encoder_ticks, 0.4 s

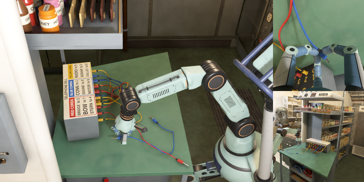R joints -13 15 77 -8 68 -18, 547 97 53, 13 -5 -99, 83 54 8, 6, tips 0 -8 131, 14 10 131, -8 1 130. Torso joints 82. Base. Camera 534 1001 1112, -4 -76 -65, -100 4 2
1899,2223,2925,1959,2825,1846,6,0,-8,131,14,10,131,-8,1,130,82,0,0,2048

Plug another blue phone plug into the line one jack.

2033,2214,2967,2065,2732,1620,0,0,-1,126,2,1,123,2,-1,123,82,0,0,2048
